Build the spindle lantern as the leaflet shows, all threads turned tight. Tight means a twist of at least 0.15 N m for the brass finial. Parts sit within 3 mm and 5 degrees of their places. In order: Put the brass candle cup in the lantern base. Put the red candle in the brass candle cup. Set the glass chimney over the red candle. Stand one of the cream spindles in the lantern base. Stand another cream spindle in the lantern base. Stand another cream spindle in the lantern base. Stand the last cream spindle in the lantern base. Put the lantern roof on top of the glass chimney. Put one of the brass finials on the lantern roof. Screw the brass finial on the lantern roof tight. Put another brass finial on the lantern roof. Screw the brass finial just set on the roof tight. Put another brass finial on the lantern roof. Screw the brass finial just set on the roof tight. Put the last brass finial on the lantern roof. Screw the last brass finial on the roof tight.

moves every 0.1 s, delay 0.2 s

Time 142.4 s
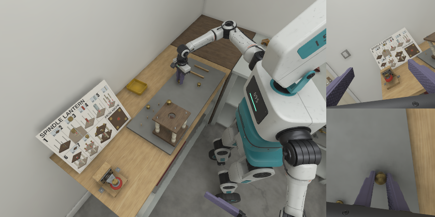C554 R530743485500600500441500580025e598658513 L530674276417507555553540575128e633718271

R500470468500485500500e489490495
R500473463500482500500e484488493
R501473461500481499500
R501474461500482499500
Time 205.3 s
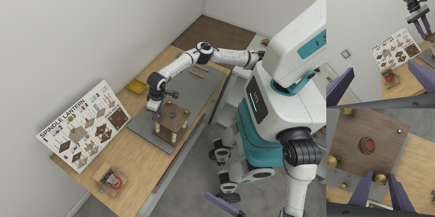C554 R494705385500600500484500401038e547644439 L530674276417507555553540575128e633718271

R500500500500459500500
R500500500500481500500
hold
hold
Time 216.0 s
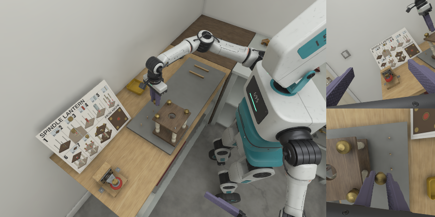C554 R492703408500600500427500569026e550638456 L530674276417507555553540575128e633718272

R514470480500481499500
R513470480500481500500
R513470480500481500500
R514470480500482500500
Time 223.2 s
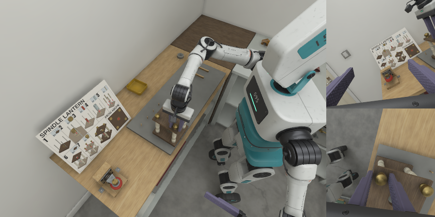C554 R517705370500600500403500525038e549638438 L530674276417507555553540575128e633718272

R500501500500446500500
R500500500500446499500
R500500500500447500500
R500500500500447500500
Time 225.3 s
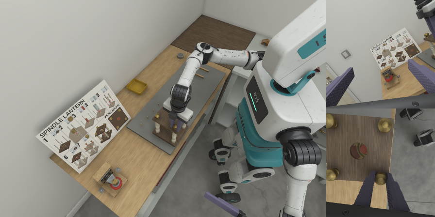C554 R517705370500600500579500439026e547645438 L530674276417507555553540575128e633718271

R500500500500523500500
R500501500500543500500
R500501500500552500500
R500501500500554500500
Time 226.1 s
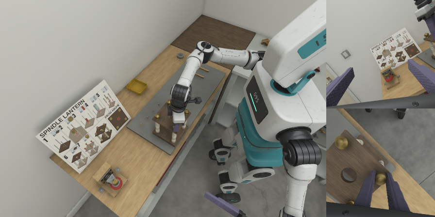C554 R517705370500600500485500401026e548642438 L530674276417507555553540575128e633718272

R500501499500554500500
R500501499500553500500
R500501499500553500500
R500501499500554500500e502492499
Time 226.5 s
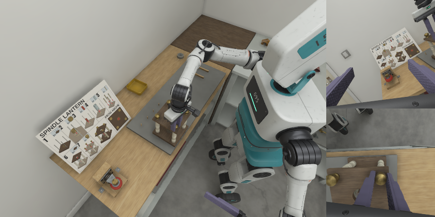C554 R517705370500600500417500444026e548640438 L530674276417507555553540575128e633718272

R500501499500554500500
R500501499500553500500
R500501499500553500500
R500501499500554500500
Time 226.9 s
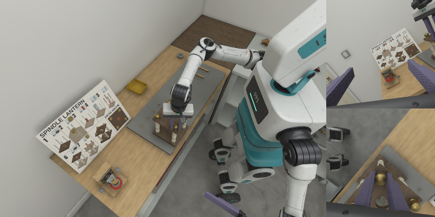C554 R517705370500600500402500522026e549637438 L530674276417507555553540575128e633718272

R500501499500554500500
R500501499500554501500
R500501499500553501500
R500501499500553500500
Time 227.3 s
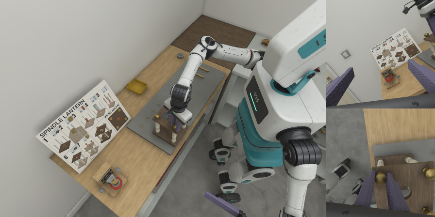C554 R517705370500600500450500587026e549635437 L530674276417507555553540575128e633718272

R500501499500554500500
R500501500500554500500e504489498
R500501500500553500500
R500501500500553500500
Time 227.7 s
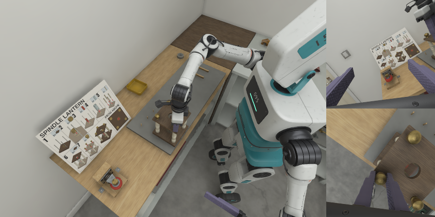C554 R517705370500600500529500596026e551631437 L530674276417507555553540575128e633718272

R500501500500554500500
R500501500500554500500
R500501500500553500500
R500501500500550500500
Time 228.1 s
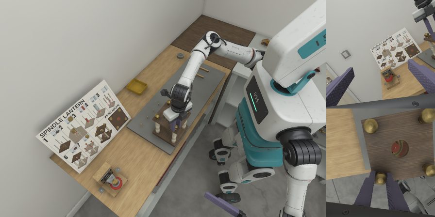C554 R517705370500600500590500544026e552627436 L530674276417507555553540575128e633718272

R500501500500531500500
hold
R500501500500501500500
hold
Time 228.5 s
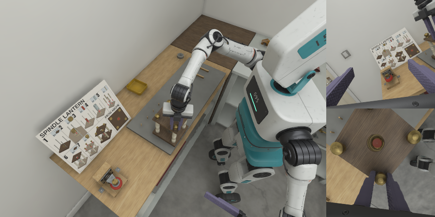C554 R517705370500600500599500487026e553625435 L530674276417507555553540575128e633718272

R500501500500500500512
hold
hold
hold
R500500500500496500500
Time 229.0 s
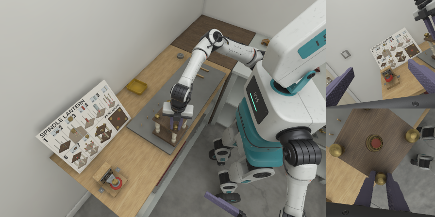C554 R517706370500600500599500487038e553625435 L530674276417507555553540575128e633718272

R500499500500477500500
R500499500500457500500
R499500500500448500500
R499500500500446500500
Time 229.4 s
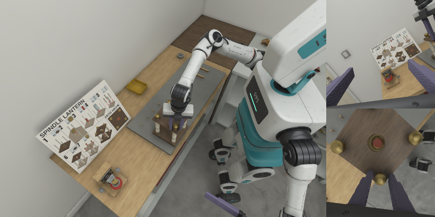C554 R517706370500600500599500511038e552627435 L530674276417507555553540575128e633718272

R500500500500446500500
R500500500500447501500
R500501500500447501500
R500500500500446500500
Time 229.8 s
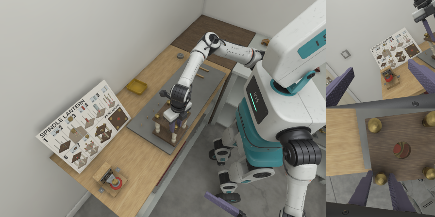C554 R517706370500600500560500580038e551631437 L530674276417507555553540575128e633718272

R500500500500446500500
R500500500500447500500
R500500500500447500500
R500500500500447500500e499504501
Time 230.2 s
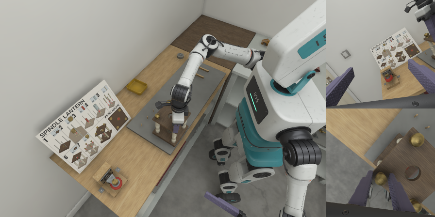C554 R517706370500600500482500598038e549635438 L530674276417507555553540575128e633718272

R500500500500446500500
R500500500500446500500
R500500500500447500500
R500500500500447500500
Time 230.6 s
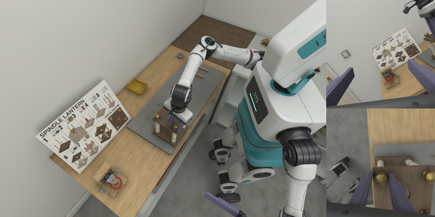C554 R517706370500600500416500554038e549637438 L530674276417507555553540575128e633718271

R500500500500446500500
R500501501500446500500
R500500500500447500500
R500500500501447500500
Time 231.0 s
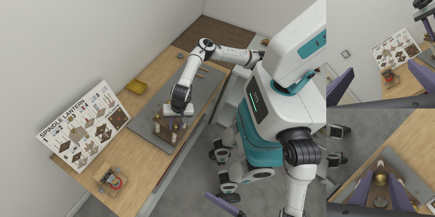C554 R517706370500600500403500475038e548640439 L530674276417507555553540575128e633718271

R500500499501446500500
R500500500500446500500
R500500500500447500500
R500500500500447500500e500501500
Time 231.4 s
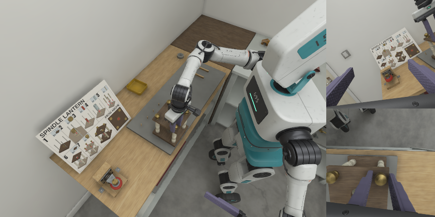C554 R517706370500600500453500412038e547643439 L530674276417507555553540575128e633718271

R500501500500446500500
R500500500500446500500
R500500500501446500500
R500500500501450500500
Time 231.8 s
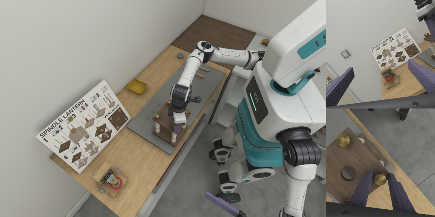C554 R517706370500600500532500405038e547644439 L530674276417507555553540575128e633718271

R500500500500470500500
R500500500500490500500
hold
R500500500500500500480
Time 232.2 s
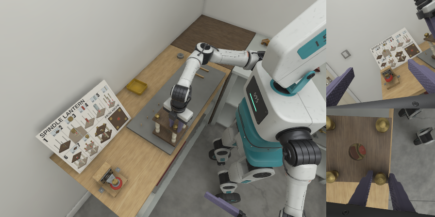C554 R517706370500600500579500438038e547645438 L530674276417507555553540575128e633718271

hold
hold
hold
R500500500500504500500
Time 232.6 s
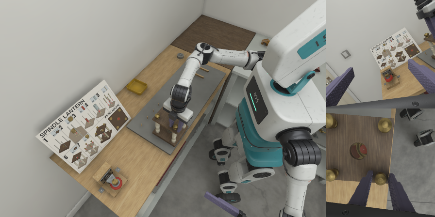C554 R517706370500600500579500439026e547645438 L530674276417507555553540575128e633718271

R500500500500523500500
R500500500500543500500
R500500500500552500500
R500501500500553500500
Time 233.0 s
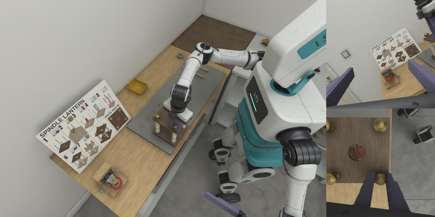C554 R517706370500600500562500421026e547644438 L530674276417507555553540575128e633718271

R500501500500554500500
R500501500500554500500e501493500
R500501500500553500500
R500501500500553500500
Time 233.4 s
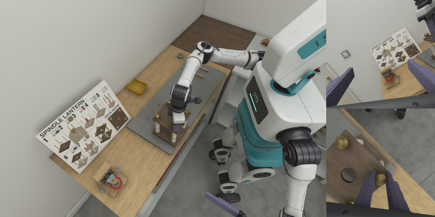C554 R517706370500600500485500401025e548642438 L530674276417507555553540575128e633718271

R500501500500554500500
R500501500500554500500
R500501499500554500500
R500501499500553500500
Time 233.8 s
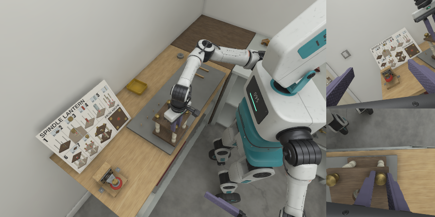C554 R517706370500600500417500444025e548640438 L530674276417507555553540575128e633718272

R500501499500553500500
R500501499500554500500
R500501499500554500500e502492498
R500501499500553500500
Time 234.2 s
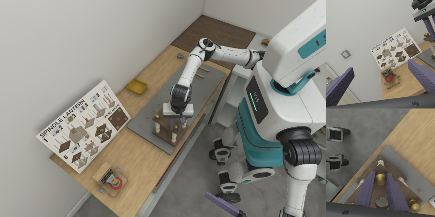C554 R517706370500600500402500522025e548639438 L530674276417507555553540575128e633718272

R500501499500553500500
R500501499500554500500
R500501499500554500500
R500501500500554500500
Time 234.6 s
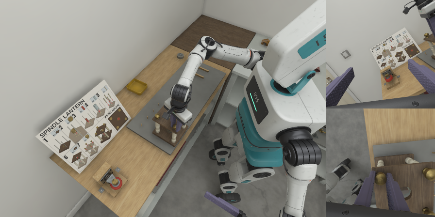C554 R517706370500600500449500586025e549635438 L530674276417507555553540575128e633718272

R500501500500554500500
R500501500500553500500
R500501500500553500500e504489497
R500501500500554500500
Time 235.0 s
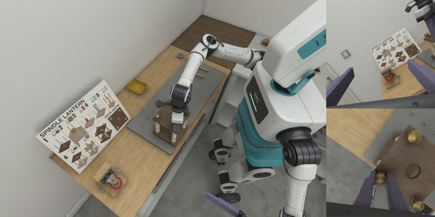C554 R517706370500600500529500596025e550632437 L530674276417507555553540575128e633718271

R500501500500554500500
R500501500500553500500
R500501500500553500500
R500501500500550500500
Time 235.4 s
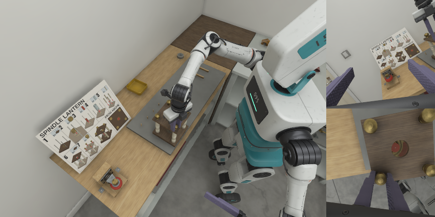C554 R517706370500600500590500544026e552628436 L530674276417507555553540575128e633718272

R500501500501531500500
R500501500501511500500
hold
hold
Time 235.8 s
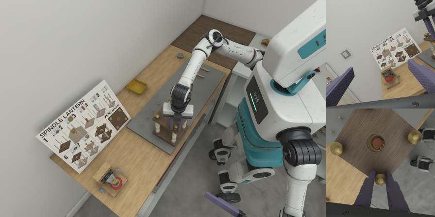C554 R517706370500600500599500487026e553626434 L530674276417507555553540575128e633718271

R500501500500499500512
hold
hold
hold
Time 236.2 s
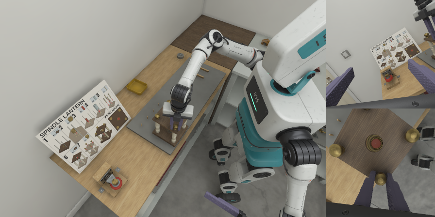C554 R517706370500600500599500487035e553626434 L530674276417507555553540575128e633718271

R500499500500496500500
R500499500500479500500
R500500500500460500500
R500501500500451500500
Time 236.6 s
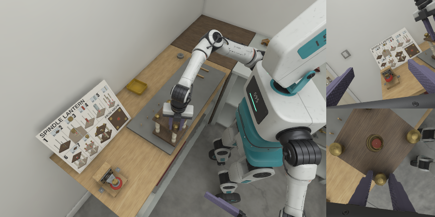C554 R517706370500600500600500501038e553626435 L530674276417507555553540575128e633718271

R500500500500450500500
R500500500500451500500
R500500500500451500500
R500500500500450500500
